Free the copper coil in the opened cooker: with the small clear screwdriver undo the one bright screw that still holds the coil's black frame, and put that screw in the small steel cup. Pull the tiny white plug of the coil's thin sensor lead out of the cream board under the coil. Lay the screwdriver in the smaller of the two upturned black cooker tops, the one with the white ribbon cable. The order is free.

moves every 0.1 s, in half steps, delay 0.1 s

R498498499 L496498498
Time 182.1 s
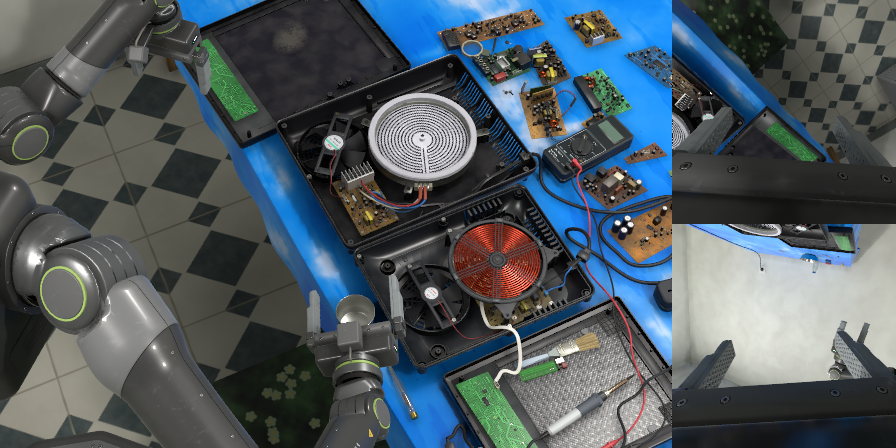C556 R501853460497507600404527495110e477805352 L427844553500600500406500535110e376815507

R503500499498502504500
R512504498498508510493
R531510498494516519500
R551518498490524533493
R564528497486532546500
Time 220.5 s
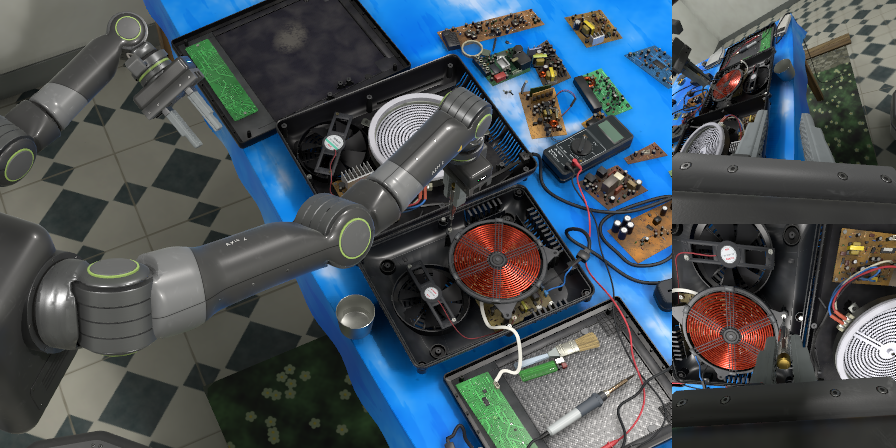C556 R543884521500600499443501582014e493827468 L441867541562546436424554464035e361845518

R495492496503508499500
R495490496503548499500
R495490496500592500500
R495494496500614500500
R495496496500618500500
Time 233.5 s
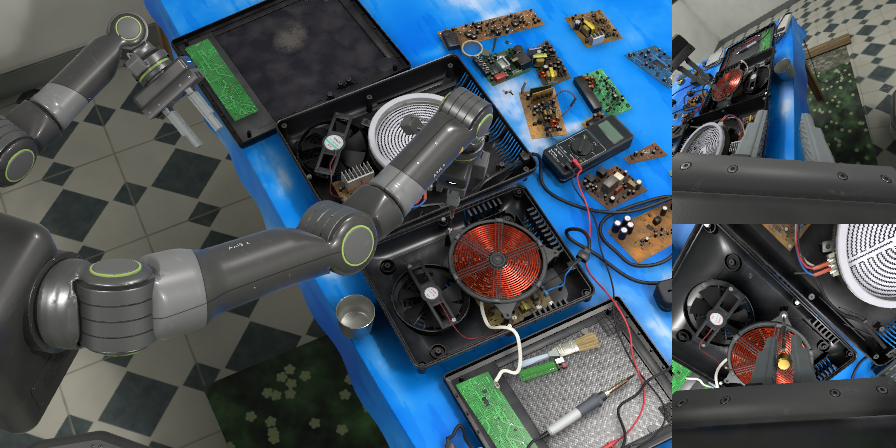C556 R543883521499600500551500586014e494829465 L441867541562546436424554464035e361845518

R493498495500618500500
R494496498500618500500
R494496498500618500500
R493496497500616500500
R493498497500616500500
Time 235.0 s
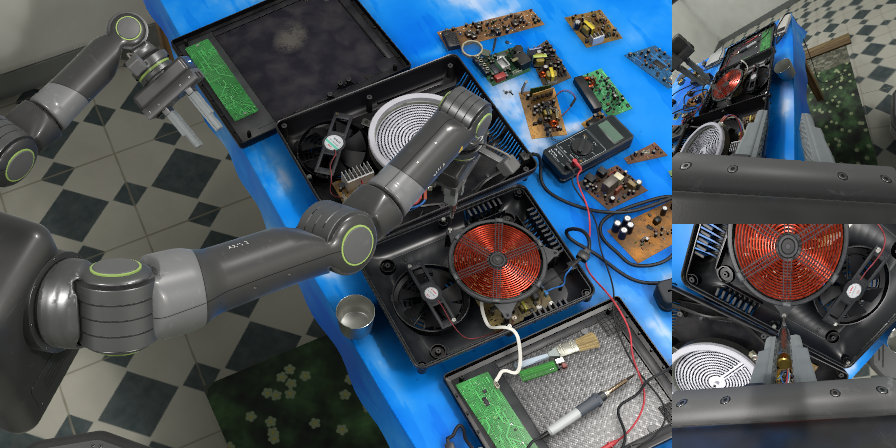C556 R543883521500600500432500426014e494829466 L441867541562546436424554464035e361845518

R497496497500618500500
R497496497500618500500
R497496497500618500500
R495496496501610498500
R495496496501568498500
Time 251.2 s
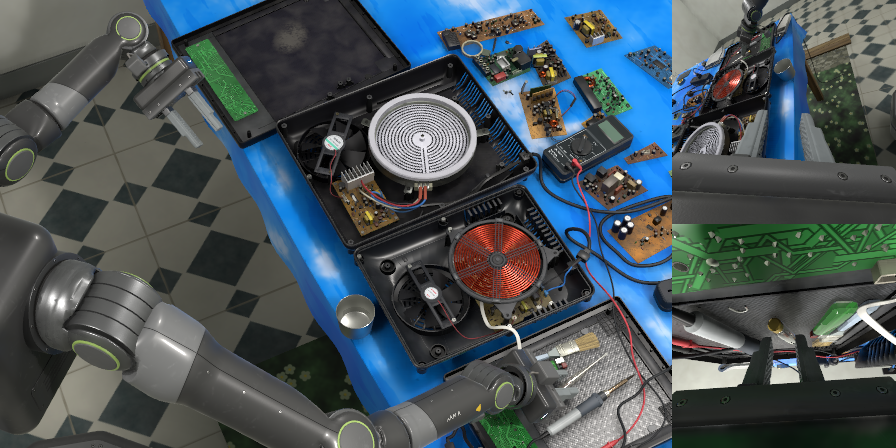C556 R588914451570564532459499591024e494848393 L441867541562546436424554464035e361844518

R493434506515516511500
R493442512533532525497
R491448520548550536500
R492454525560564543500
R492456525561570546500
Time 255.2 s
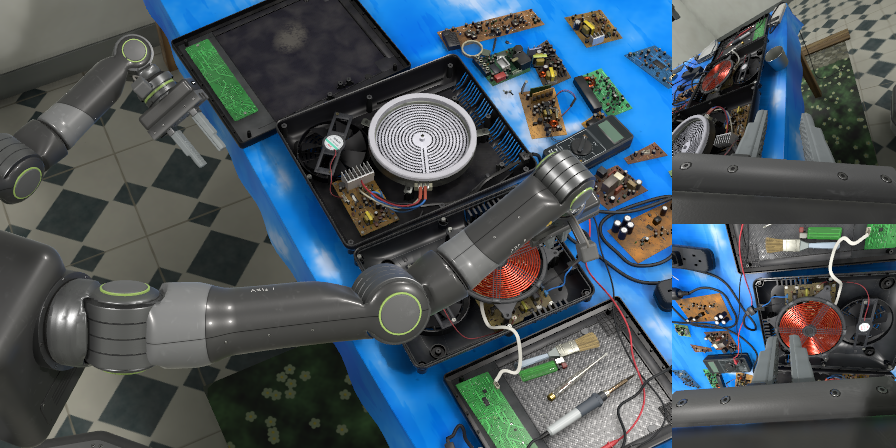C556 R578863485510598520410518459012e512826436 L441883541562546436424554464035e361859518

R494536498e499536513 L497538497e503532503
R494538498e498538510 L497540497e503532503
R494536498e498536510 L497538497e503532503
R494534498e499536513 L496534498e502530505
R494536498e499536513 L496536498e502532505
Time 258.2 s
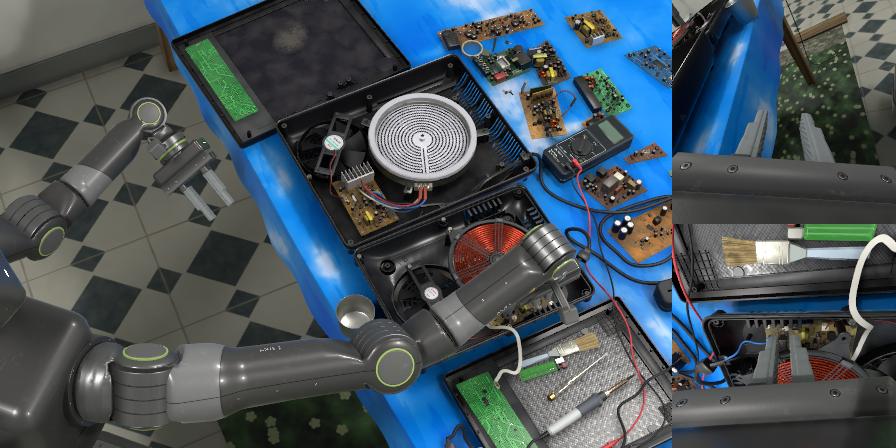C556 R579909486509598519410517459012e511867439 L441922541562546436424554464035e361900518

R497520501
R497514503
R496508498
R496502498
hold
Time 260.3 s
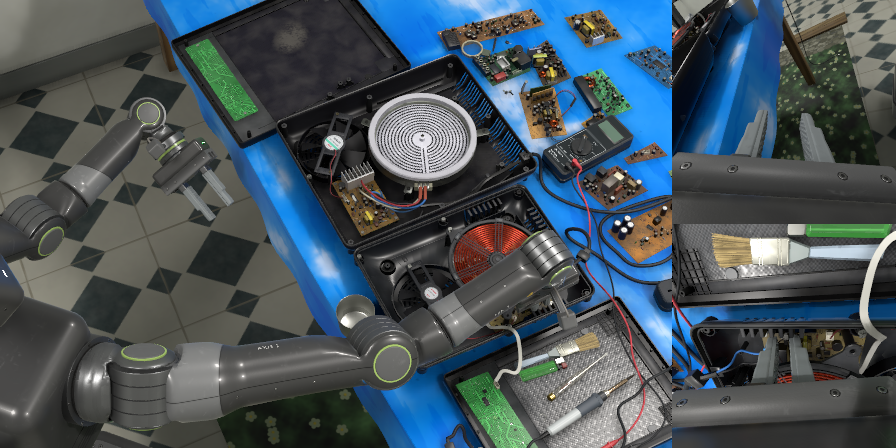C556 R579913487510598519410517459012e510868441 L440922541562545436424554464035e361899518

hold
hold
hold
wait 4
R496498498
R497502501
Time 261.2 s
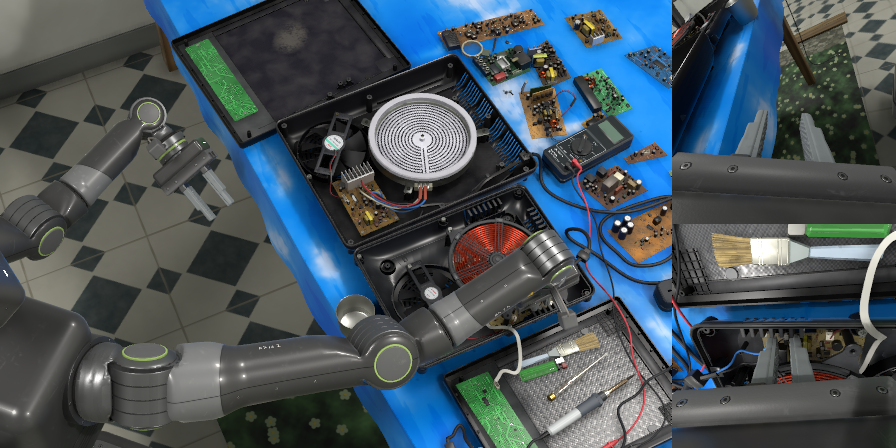C556 R579913487509598519410516459012e510868441 L441922541562546436424554464035e361899518

R497506501
R497510501
R499514502
R499516502
R498500499
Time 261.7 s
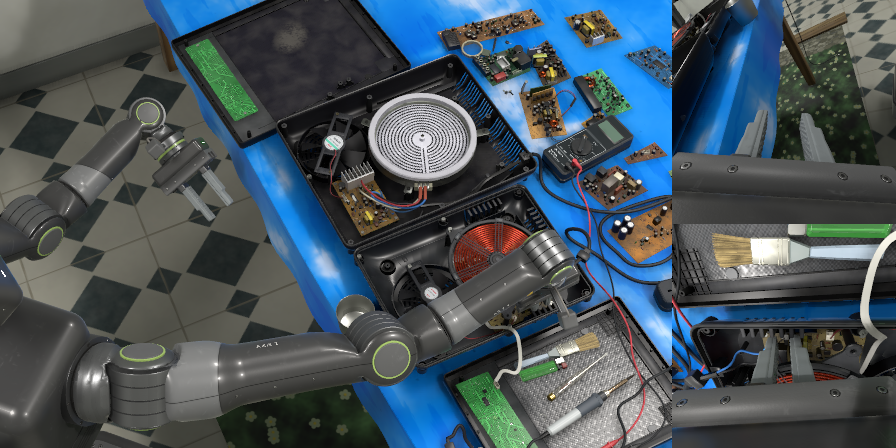C556 R579913487509598519410516459012e510867442 L440922541562545436424554464035e361899518

hold
hold
R494496499 L494496498
hold
hold
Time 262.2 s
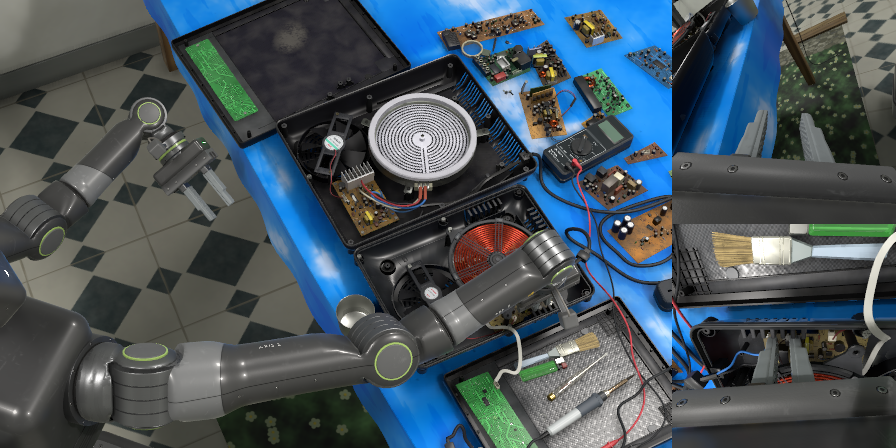C556 R579914487509598519410517459012e510868441 L441922541562546436424554464035e361900518

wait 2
R493494497
R493498497
R494502498
R496506498
R496506498
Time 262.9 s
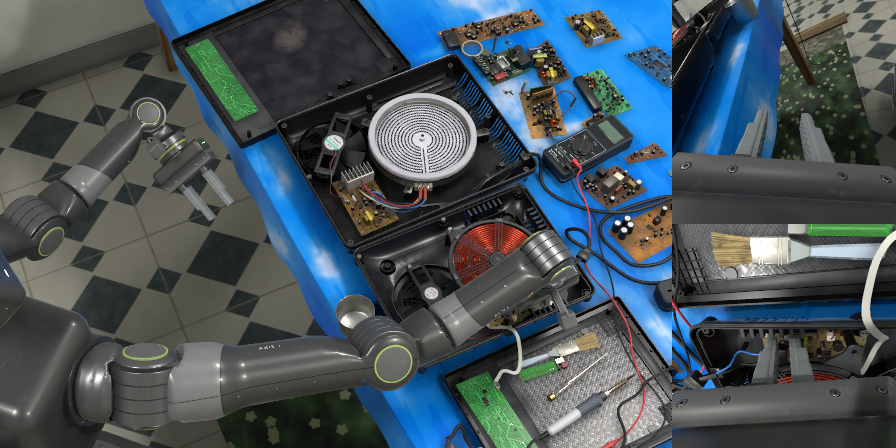C556 R579914487509598519410517459012e510868441 L440922541562546436424554464035e361900518

R496504500
hold
hold
R494502498501500498495
R493502497
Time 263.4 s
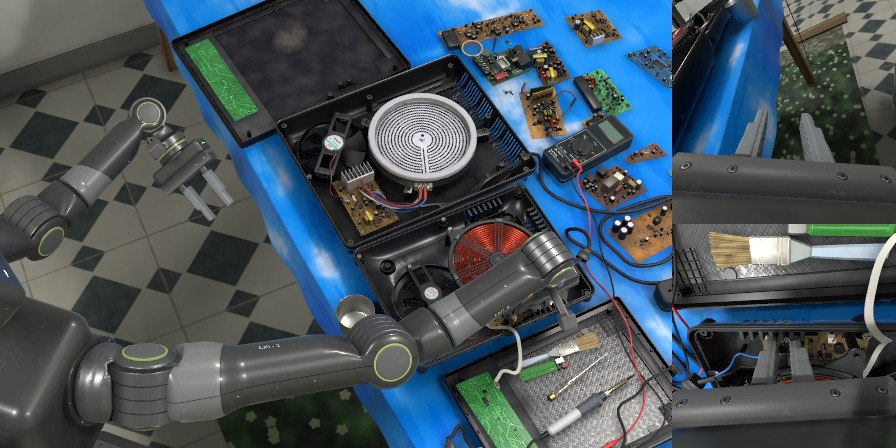C556 R579915487510598519410517459011e510869440 L440922541562546436424554464035e361900518

R493502497 L499498497
hold
R496500498501500503497
hold
R496500500500500500500
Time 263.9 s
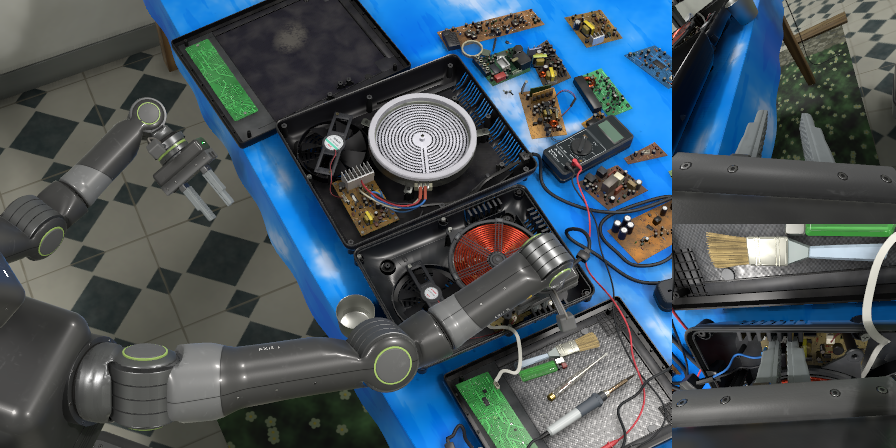C556 R579915487509598520410517459006e510869440 L441922541562546436424554464035e361899518

hold
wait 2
R496496500
R496490498
R496484498 L496498498
R496482498501500498500
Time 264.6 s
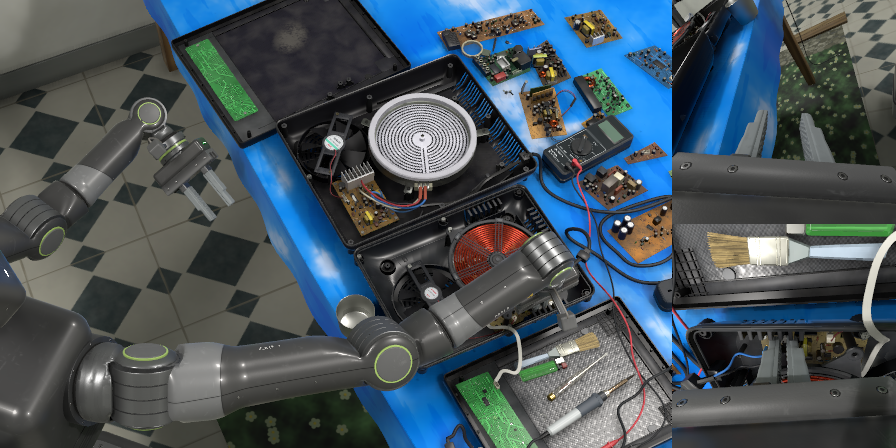C556 R579914487509598519410516459006e510869441 L441922541562546436424554464035e361899518

R504486500503500493500
R511494500505500489500
R509502500506500492500
R505506498504500495500
R501508498
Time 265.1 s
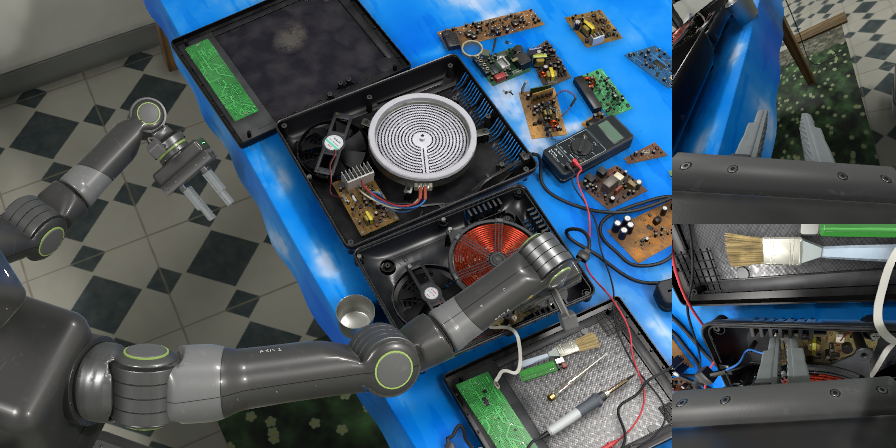C556 R582914488515596523411523460006e510870438 L441922541562546436424554464035e361900518

R499510497
hold
R497502497
hold
hold
R495498496499500497506
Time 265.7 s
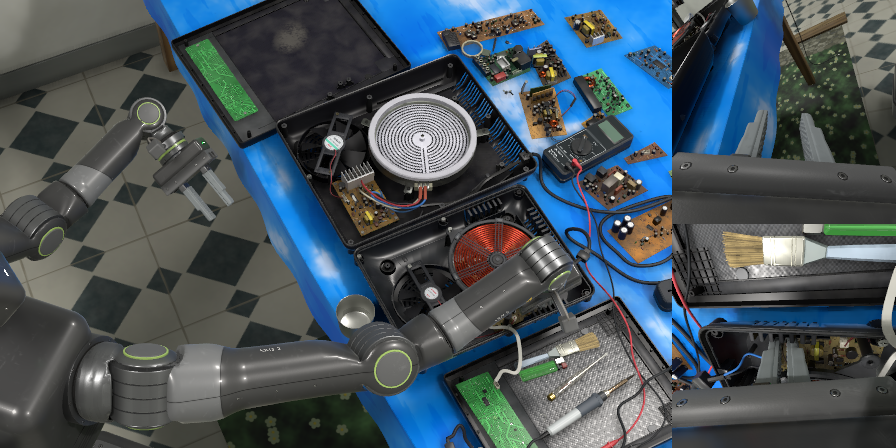C556 R582915488515596523412523460006e510870439 L441922541562546436424554464035e361900518

hold
R498498495500500500500
hold
hold
R496498494
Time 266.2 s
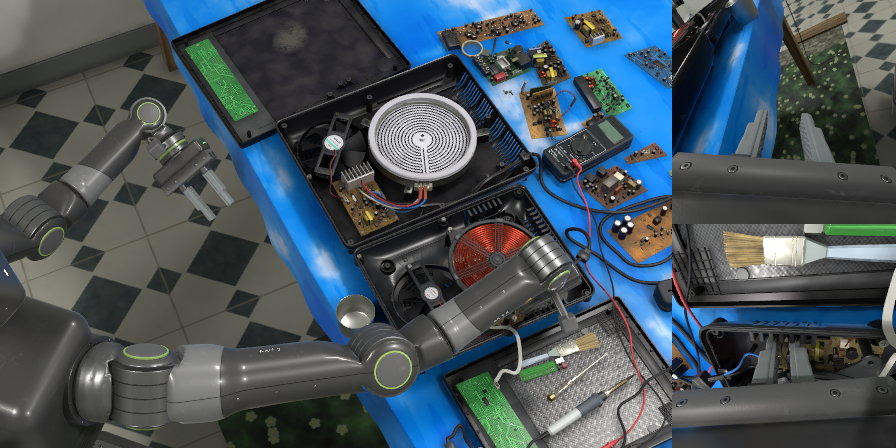C556 R582915488516596523412524460012e510870439 L441922541562546436424554464035e361900518

hold
hold
R494488493
R493478491
R490462487
R487448486
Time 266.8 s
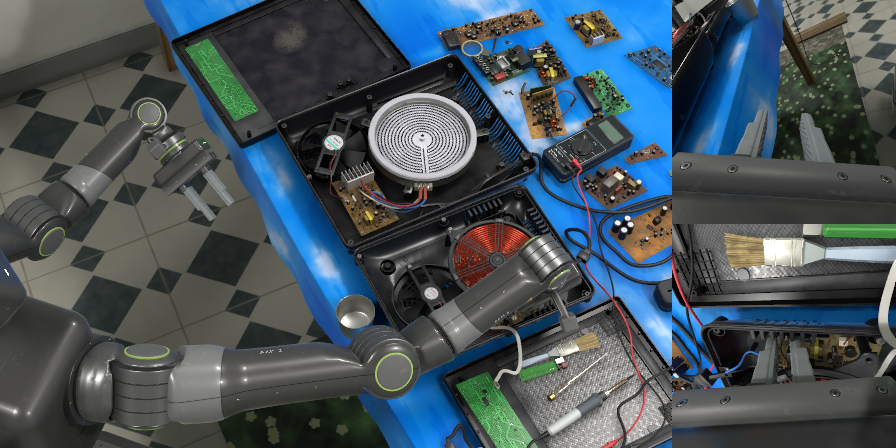C556 R582913487516596522412524460012e511870436 L441922541562546436424554464035e361900518

R483446488499492497500
R479452498496482494500
R465468520491458481500
R449482541483434469503
R436490557477424462500
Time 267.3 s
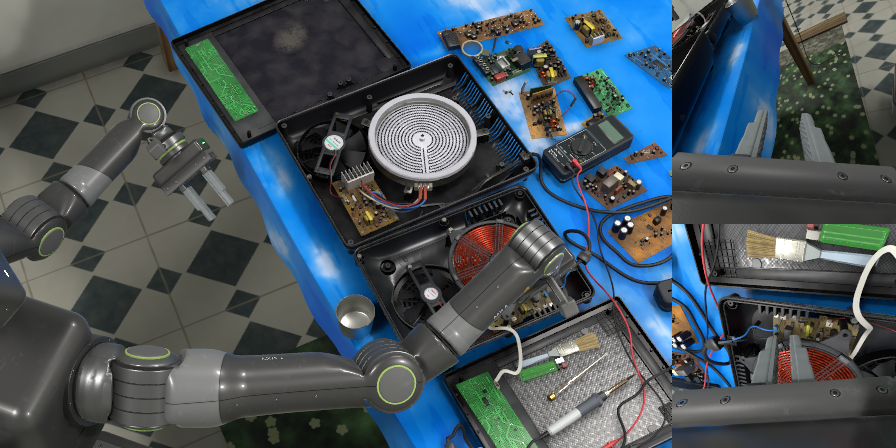C556 R576902489521595522427530439012e511872430 L441922541562546436424554464035e361900518

R429490567474422460504
R427492569469426460500
R426492570468434462500
R427490569469444465500
R430490566472452468500
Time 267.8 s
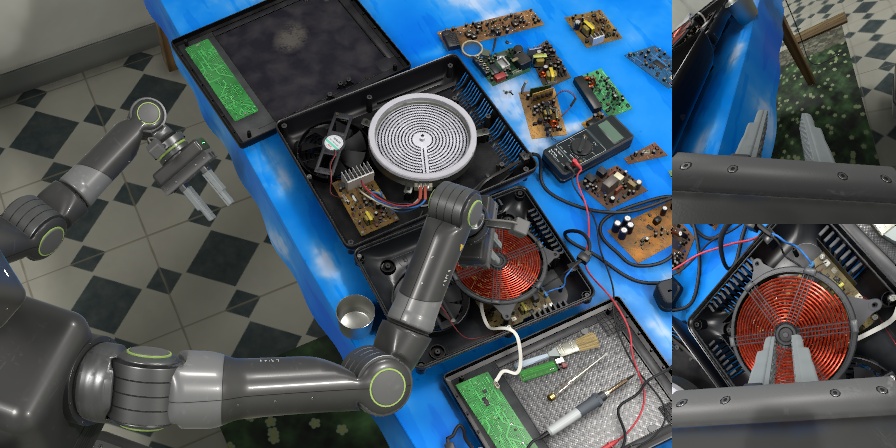C556 R559900506540590518489524404016e507883437 L441922541562546436424554464035e361900518

R439492556476462474500
R450492544480474480500
R466494529487484486500
R479496517493490491500
R491498507497496497500
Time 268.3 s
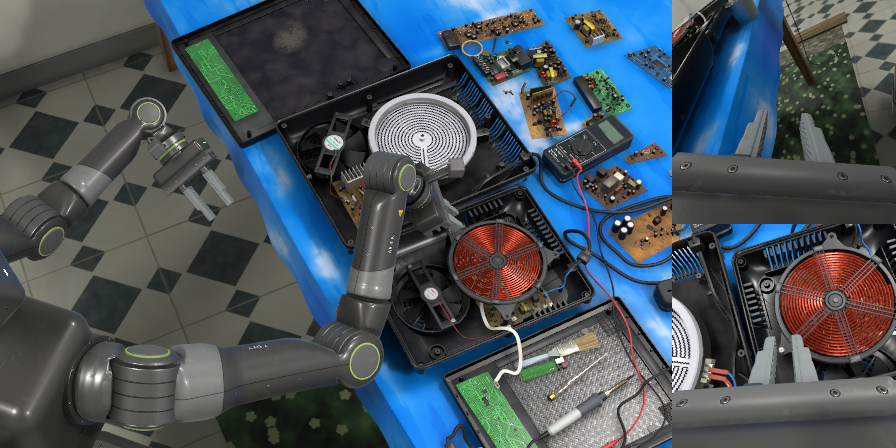C556 R544898520555582515524501403016e496893454 L441922541562546436424554464035e361900518

hold
hold
R496498498500500500500
R498498499
R501508498
R504518500
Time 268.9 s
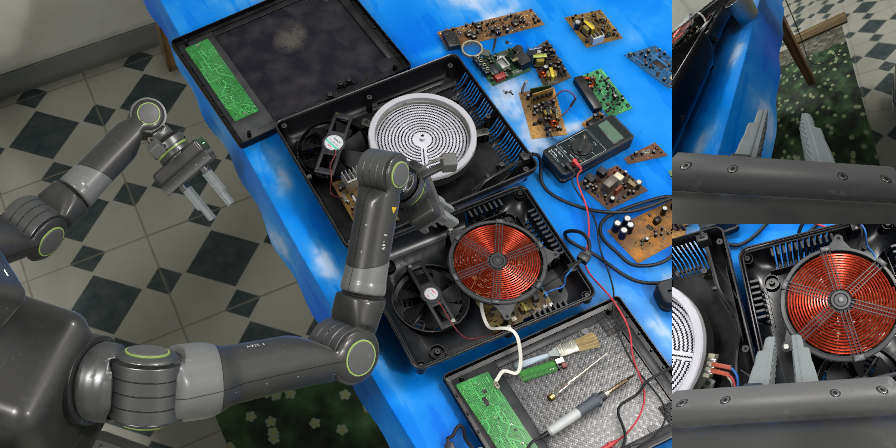C556 R543898521556582514525500403016e495893454 L441922541562546436424554464035e361900518

R506528501
R506530501
R504524500
R501516498
R499506497
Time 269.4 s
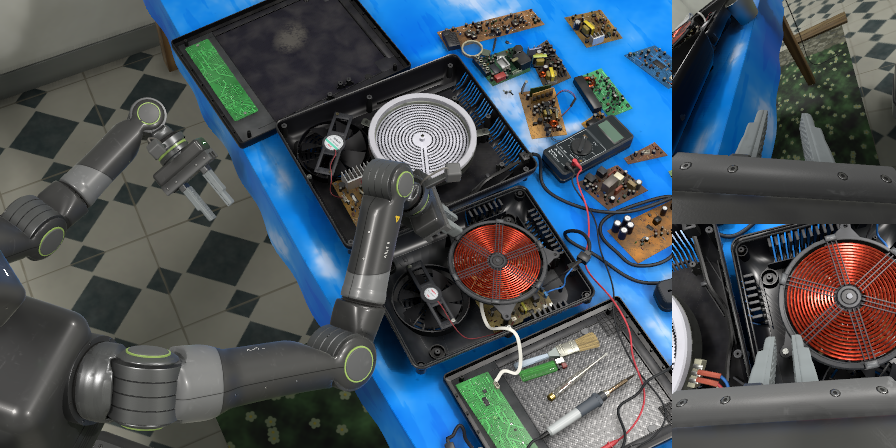C556 R545906521556582514525500403016e494897452 L441922541562546436424554464035e361900518

hold
hold
R499502497500500500484
hold
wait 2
R498498499
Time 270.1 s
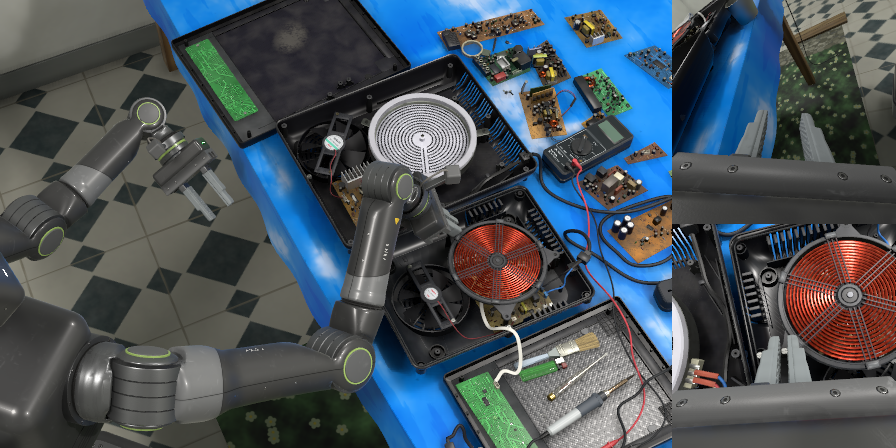C556 R545907521556582514525500403006e494897452 L441922541562546436424554464035e361900518

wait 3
R498488499
R496476498
R493468495500500500500
R488468488499498502500
R471480472494488508500
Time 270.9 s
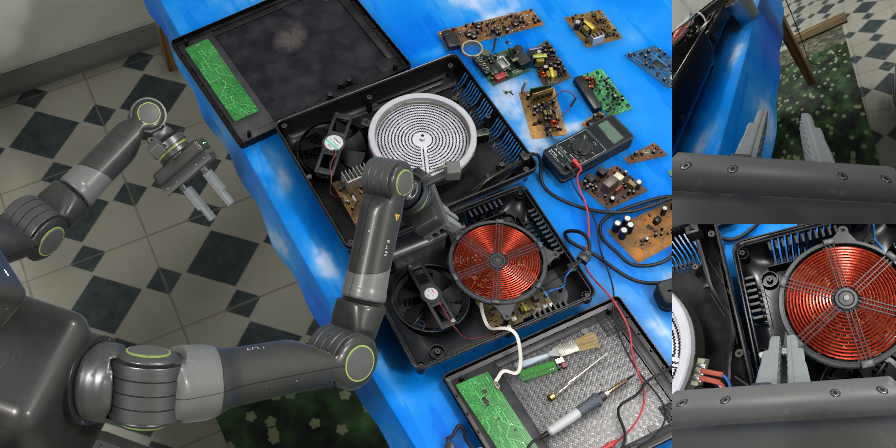C556 R544902520555582515525500403006e496894452 L441922541562546436424554464035e361900518

R452494455488478512500
R432502436485466515500
R419504421481454518500
R412504416480446520500
R410506415480440520500
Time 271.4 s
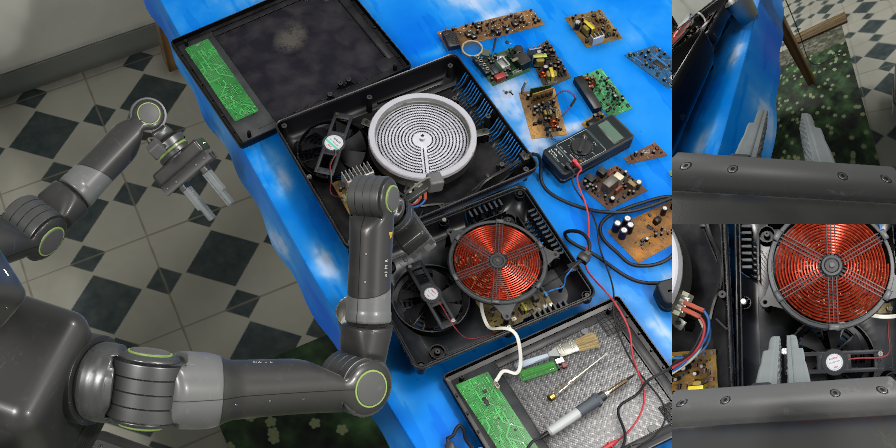C556 R528901505540590518554493416006e503893433 L441922541562545436424554464035e361900518

R408506415481438518500
R410504415485440520500
R421502426490448518500
R433502438495458515500
R452502455497472512500
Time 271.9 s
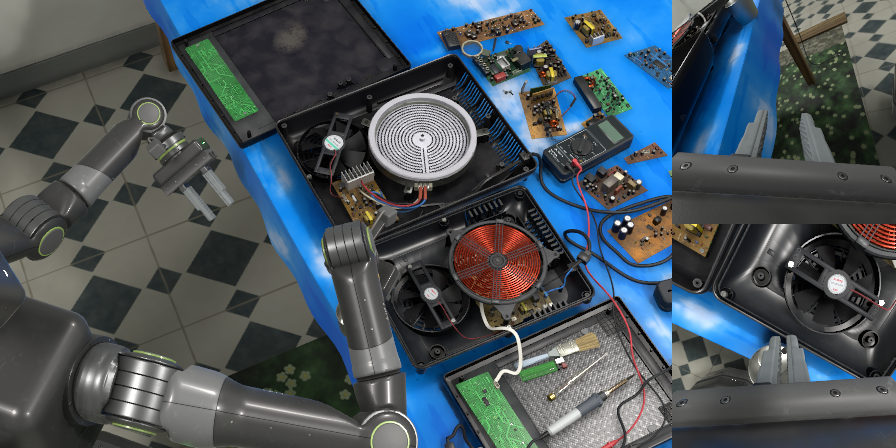C556 R506903484515597521589495455006e510874404 L441922541562546436424554464035e361899518

R469500471499484508500
R484498487
hold
R496498498499500502500
hold
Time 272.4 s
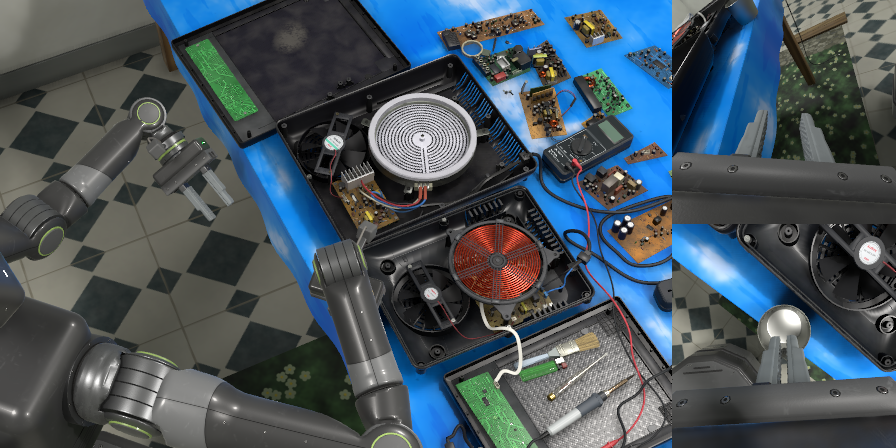C556 R500903479508597521594500465006e511867398 L441922541562546436424554464035e361899518

hold
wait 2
R501498498
hold
R501498498
hold
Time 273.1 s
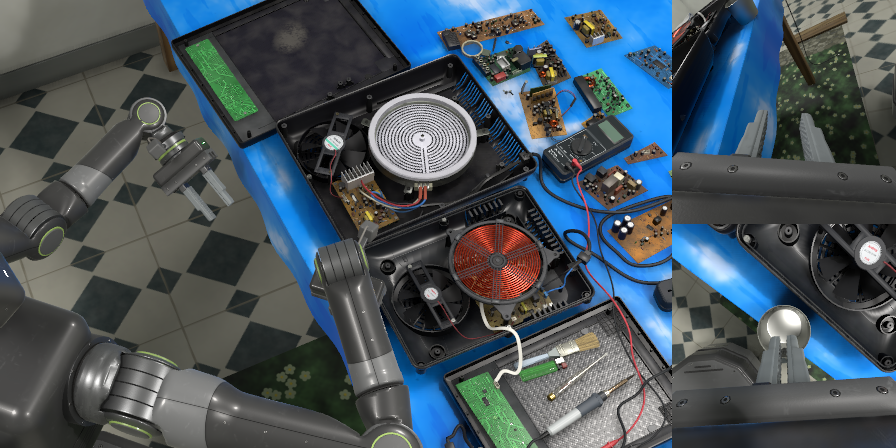C556 R501903479508598521594500465006e511867398 L441922541562546436424554464035e361899518

hold
hold
R497508497
R497520497501500498500
R499536502
R501548507
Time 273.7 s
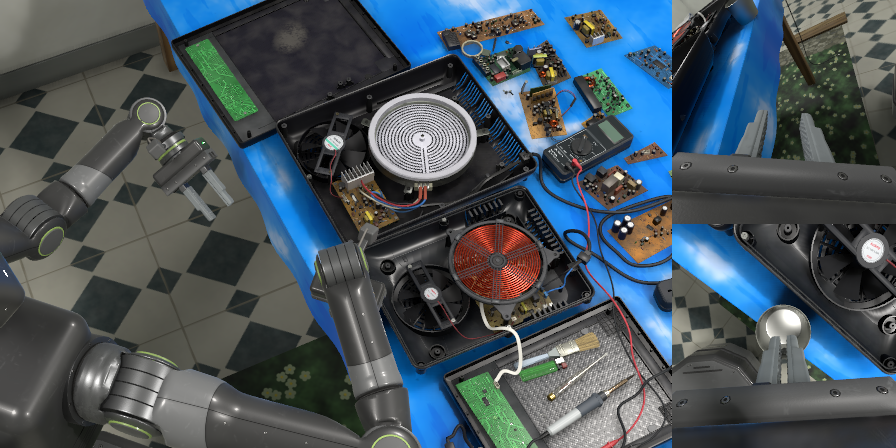C556 R501907479508597521594499465006e510872398 L441922541562546436424554464035e361899518

R503548508
R501538507
R500526504
R499516502500500500514
R499506502500500500506
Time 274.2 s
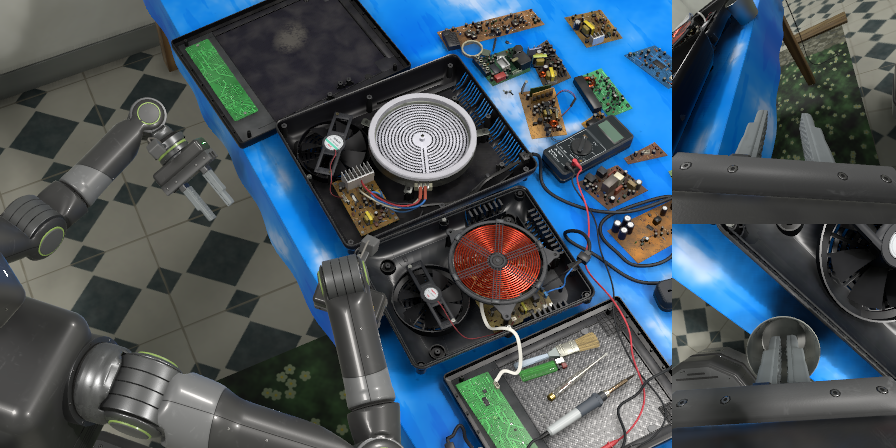C556 R501917481508597521594500465006e506884400 L441922541562546436424554464035e361899518

R498500499
hold
hold
hold
hold
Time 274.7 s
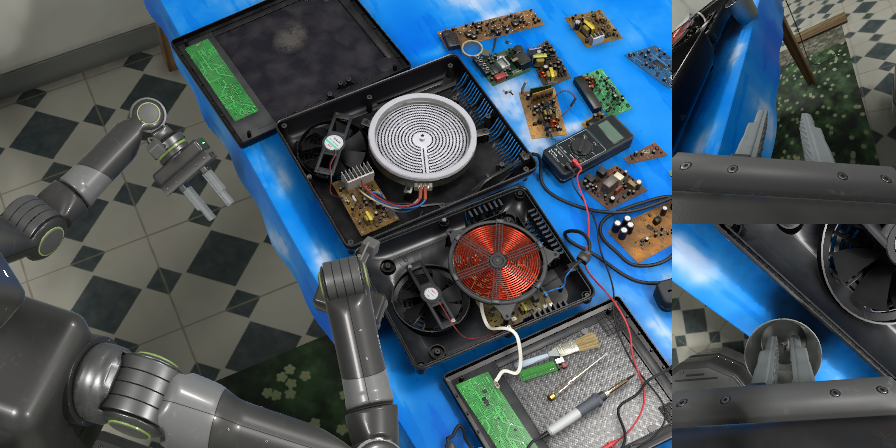C556 R501918481508597521594500465012e506886400 L441922541562546436424554464035e361899518

hold
R499490497
R498478495
R495460491
R493446486
R492432483
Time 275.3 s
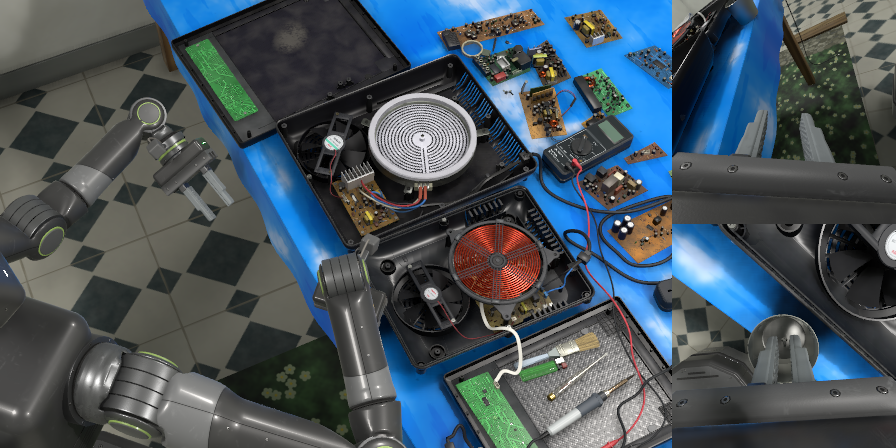C556 R501913480508597521594500465012e509876399 L441922541562546436424554464035e361899518

R492426483502500501527
R494430489
R497438492500500500538
R500456496
R499472497
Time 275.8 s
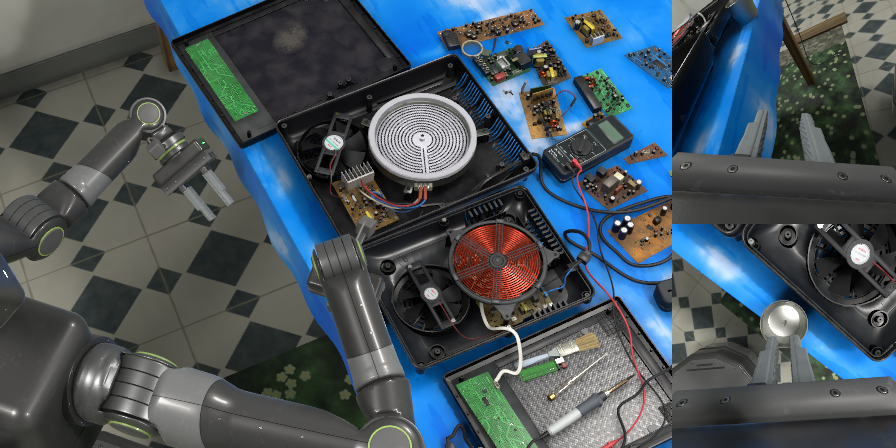C556 R500896478508597521594500465017e511854395 L441922541562545436424554464035e361899518

hold
hold
R499498497
hold
hold
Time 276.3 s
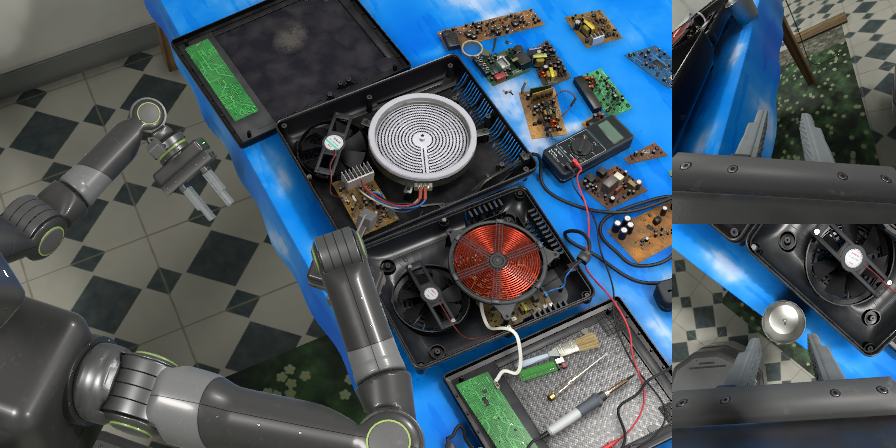C556 R500893478508597521594500465050e511851395 L441922541562546436424554464035e361899518

hold
hold
hold
hold
hold
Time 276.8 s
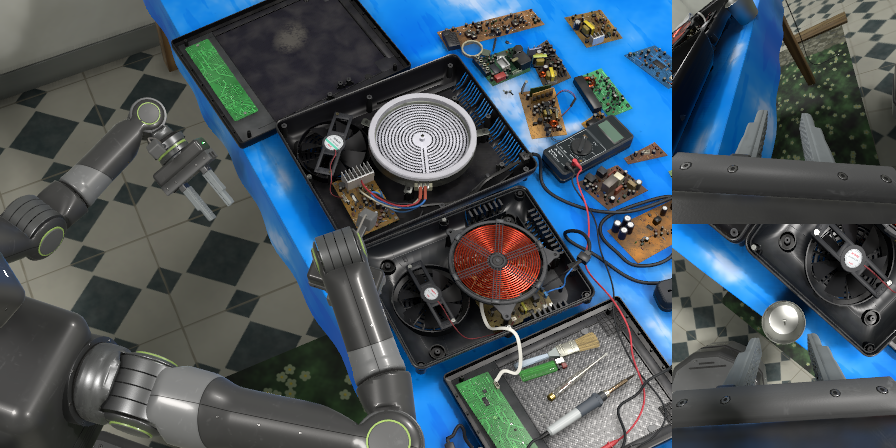C556 R500893478508597521594500465050e511851395 L441922541562546436424554464035e361899518

done
